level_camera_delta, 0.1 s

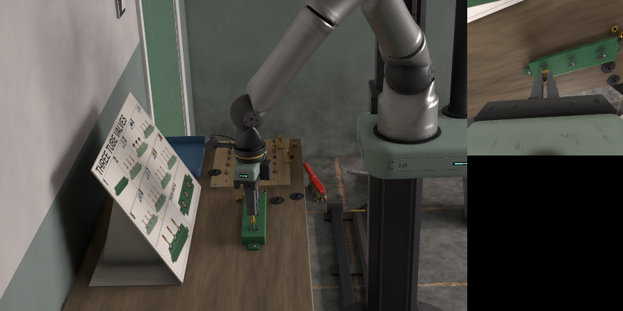R -7 819 1485, 0 100 1, 25 -1 97, 6. Base. Camera 893, -2 42 91, 100 6 0

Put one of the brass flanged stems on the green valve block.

R500503500500500500494 B500500500
